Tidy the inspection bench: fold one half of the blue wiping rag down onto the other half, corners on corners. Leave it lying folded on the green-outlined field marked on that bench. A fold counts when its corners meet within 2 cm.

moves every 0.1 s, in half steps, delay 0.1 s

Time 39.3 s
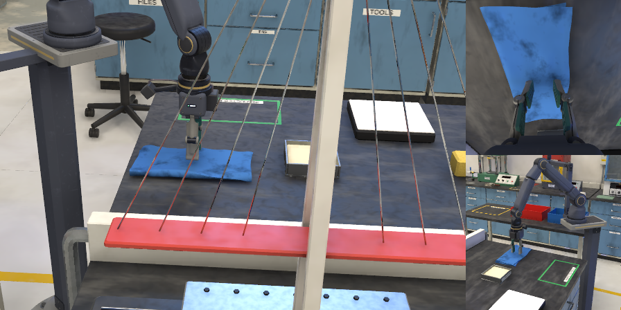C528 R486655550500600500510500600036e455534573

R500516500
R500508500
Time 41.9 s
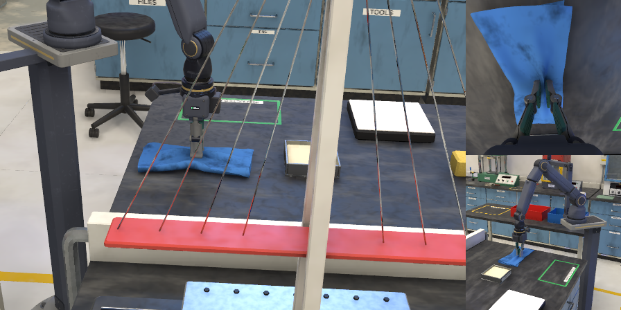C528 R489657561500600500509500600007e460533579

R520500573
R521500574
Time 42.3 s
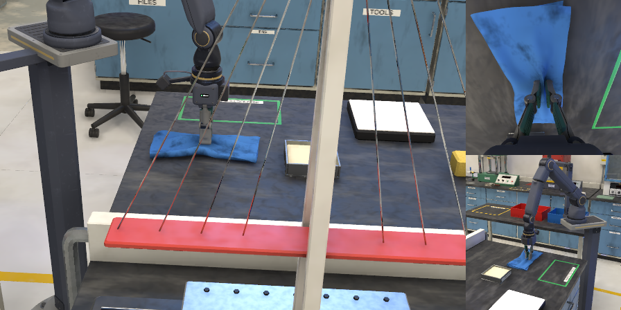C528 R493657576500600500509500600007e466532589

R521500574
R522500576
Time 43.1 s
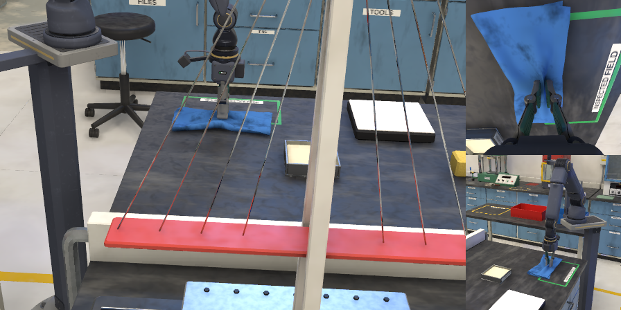C528 R503657610500600500509500600007e473531614

R520502570
R515502558
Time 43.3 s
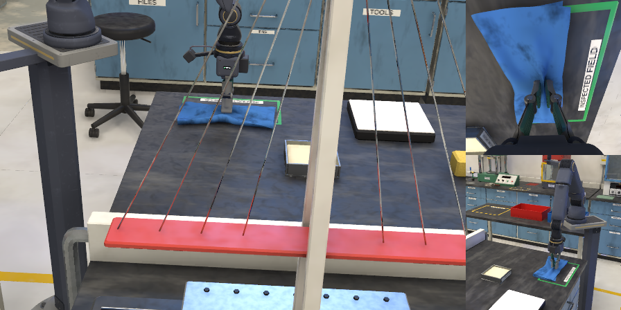C528 R505657618500600500510500600007e474532619

R512502542500500500528
R507502523
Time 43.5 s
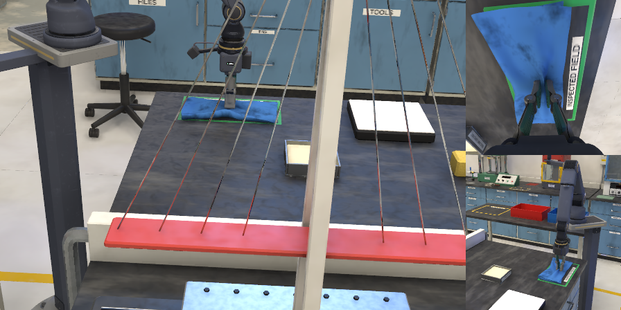C528 R507657625500600500510500600007e475533623

hold
hold
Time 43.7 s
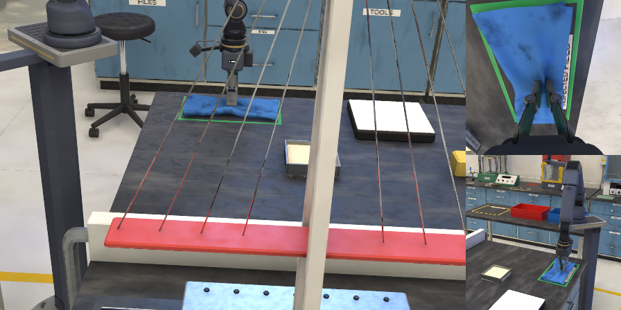C528 R507657626500600500510501600011e475533623

R500500500
hold
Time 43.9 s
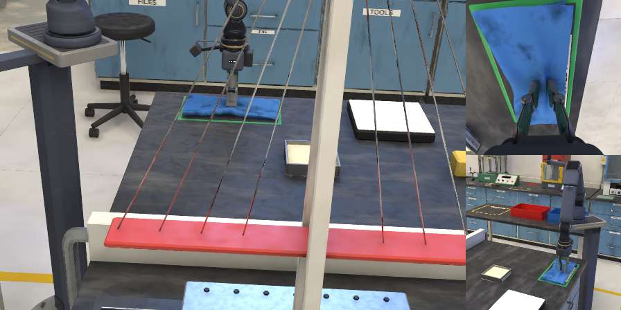C528 R507657626500600500510500600023e475533623

hold
hold
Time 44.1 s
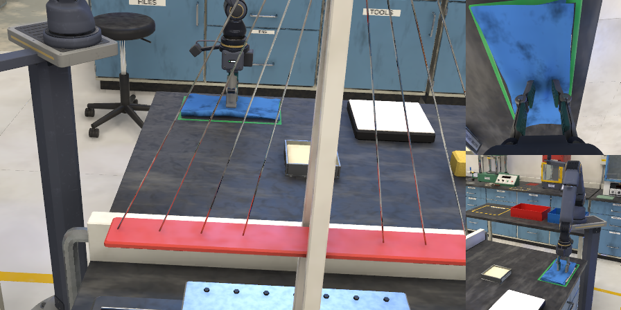C528 R507657626500600500510500600035e475533623

hold
hold
R500474500
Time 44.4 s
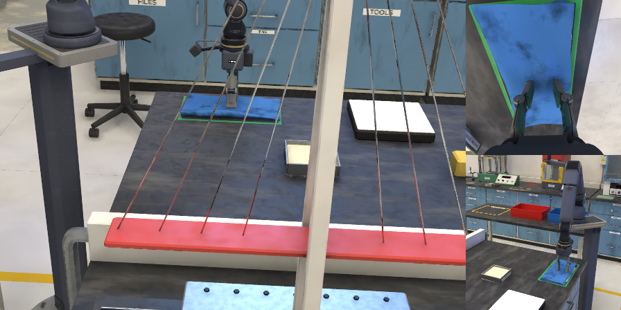C528 R507657626500600500510500600035e475533623

R500446500503500500540
R496432498503500500540
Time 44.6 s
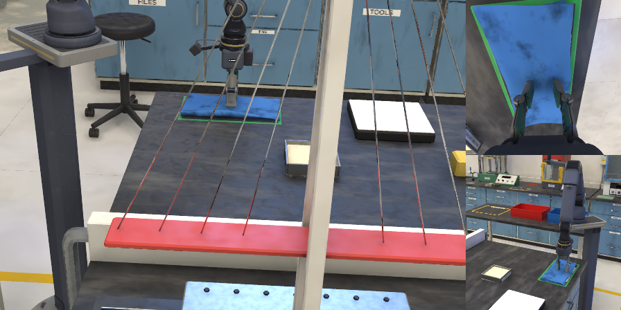C528 R508653626500600500509500600036e471529622

R490428498500500500540
R480430498500500500540
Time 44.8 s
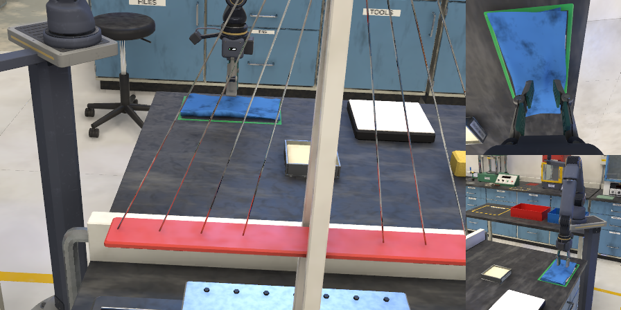C528 R507643625500600501510499600036e466523622

R468436496498500501540
R458442497498498501540
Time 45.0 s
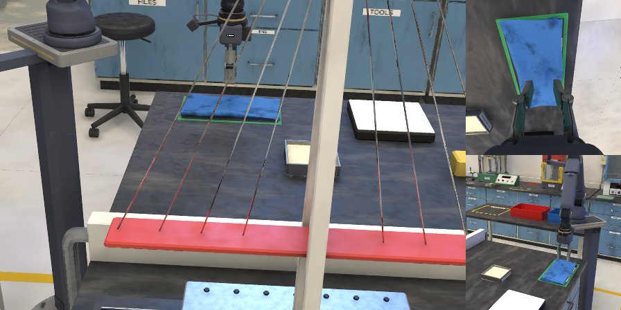C528 R504637625501600501510499600043e459518621

R451448497501498502540
R448454497501500502540
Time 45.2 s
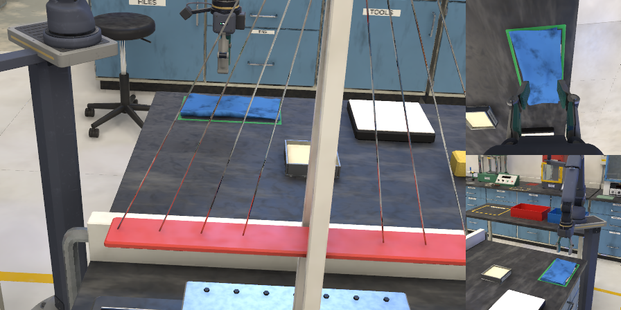C528 R499631625501600501509499600059e452514621

R449462496498500501532
R469478498
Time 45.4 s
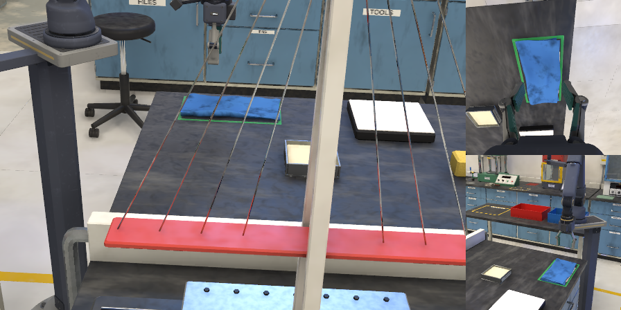C528 R494626625501600501509499600077e444511621

hold
hold
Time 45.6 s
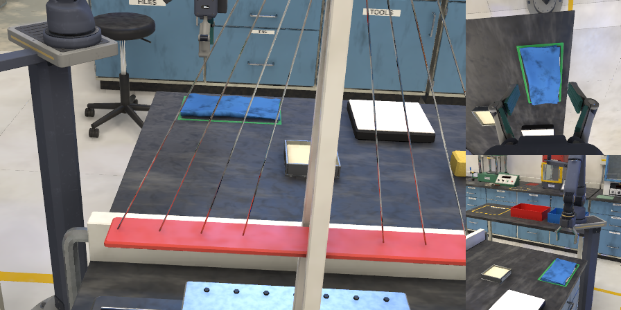C528 R491624624500600500509500600094e443510621

hold
hold
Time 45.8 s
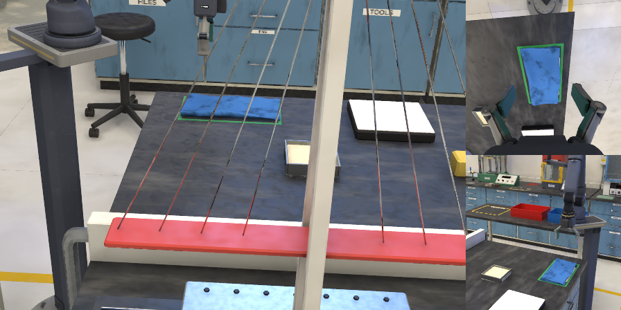C528 R491624624500600500509500600096e443510621

hold
hold
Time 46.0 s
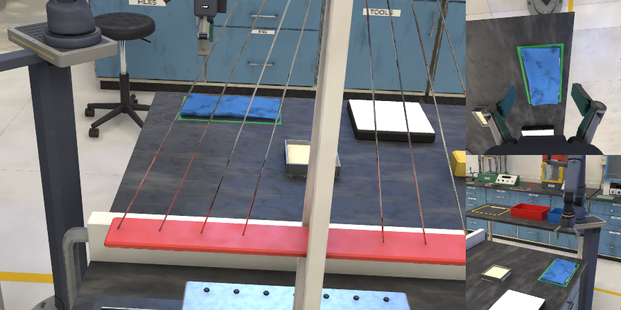C528 R491624624500600500509500600096e443510621

hold
hold
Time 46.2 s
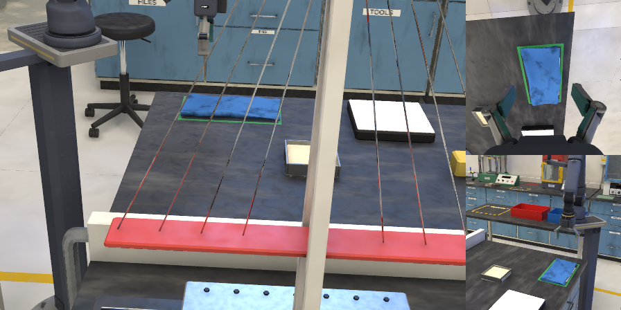C528 R491624624500600500509500600096e443510621

hold
hold
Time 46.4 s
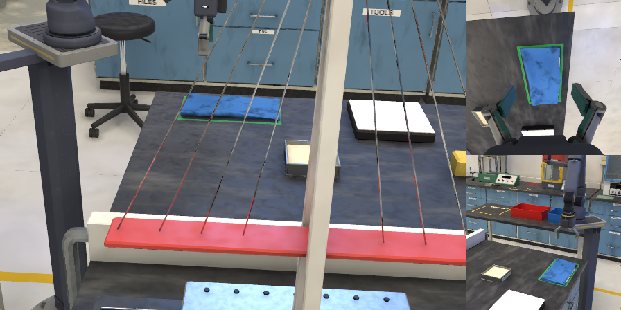C528 R491624624500600500509500600096e443510621

hold
hold
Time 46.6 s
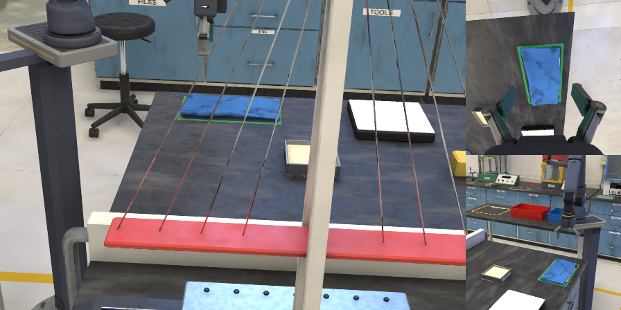C528 R491624624500600500509500600096e443510621

done
